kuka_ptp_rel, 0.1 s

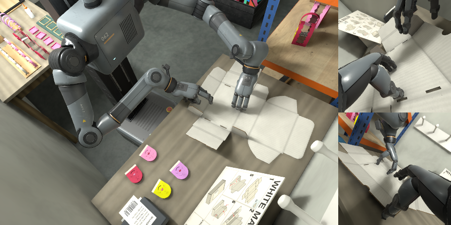R joints 23 39 -62 130 -11 -72 64, 475 1 62, 33 11 -94, 89 29 35, 96, tips 17 -13 122, 29 104 124, 6 107 125, -13 40 67. L joints 45 42 -39 86 84 -69 -42, 616 116 19, 1 0 -100, -21 98 -1, 64, tips 15 -7 124, 27 -87 124, 6 -88 125, -16 -88 121. Torso joints 552. Base. Camera 741 -409 869, -37 32 -87, 82 55 -15

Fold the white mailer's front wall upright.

R: PTP_REL {A1 -0.49, A2 -0.08, A3 -0.34, A4 -1.02, A5 -1.14, A6 1.09, A7 0.45}
L: GRIP(62.9)
